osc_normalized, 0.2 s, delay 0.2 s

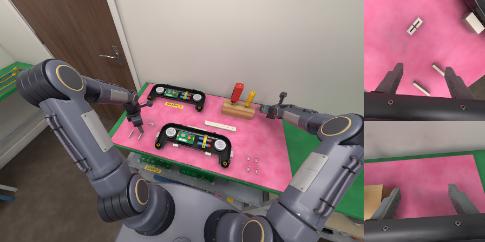R 741 -313 77, 71 1 -71, 1 -100 0, 79. L 417 384 64, 0 0 -100, -78 -62 0, 69. Base. Camera 45 22 716, 58 17 -80, 29 -96 0

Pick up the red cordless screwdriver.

[-0.055, 0.045, 0.121, 0.000, 0.002, -0.014, -0.26, 0.002, -0.002, 0.000, 0.000, 0.000, 0.000, -0.26, 0.000, 0.000, 0.000]
